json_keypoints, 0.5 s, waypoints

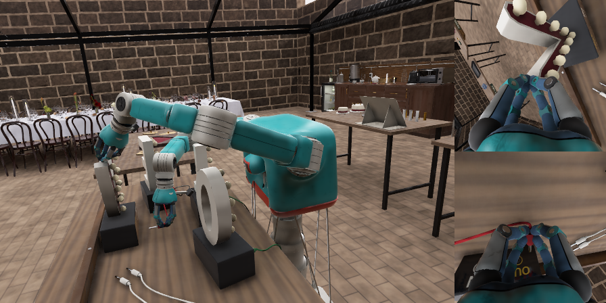R 494 96 53, 13 19 -97, 63 74 23, 11, tips 0 -10 121, 9 0 122, 0 14 122, -15 0 123. L 651 90 314, 56 -33 -76, -82 -34 -46, 0, tips 0 5 123, 6 0 124, 0 -6 124, -5 0 124. Base. Camera 419 1020 546, -17 -95 -27, -98 20 -8
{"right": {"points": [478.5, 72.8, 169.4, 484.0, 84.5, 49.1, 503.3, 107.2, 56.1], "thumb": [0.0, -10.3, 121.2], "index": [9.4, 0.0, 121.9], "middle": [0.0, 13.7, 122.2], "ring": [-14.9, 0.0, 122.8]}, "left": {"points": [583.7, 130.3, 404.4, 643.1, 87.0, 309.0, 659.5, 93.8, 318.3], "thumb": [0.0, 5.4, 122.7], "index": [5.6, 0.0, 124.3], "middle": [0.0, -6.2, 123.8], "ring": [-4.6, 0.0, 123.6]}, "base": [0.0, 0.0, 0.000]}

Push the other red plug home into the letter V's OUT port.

{"right": {"points": [495.2, 54.5, 163.5, 506.3, 62.6, 43.9, 519.1, 77.5, 47.7], "thumb": [0.0, 2.3, 113.6], "index": [-11.4, 0.0, 108.1], "middle": [0.0, -7.3, 109.1], "ring": [8.7, 0.0, 108.4]}, "left": {"points": [586.3, 129.7, 392.6, 643.8, 87.2, 295.6, 660.4, 93.9, 304.6], "thumb": [0.0, -11.7, 111.4], "index": [-21.5, 0.0, 103.9], "middle": [0.0, 19.8, 104.4], "ring": [21.4, 0.0, 104.2]}, "base": [-0.1, 0.0, 0.000]}
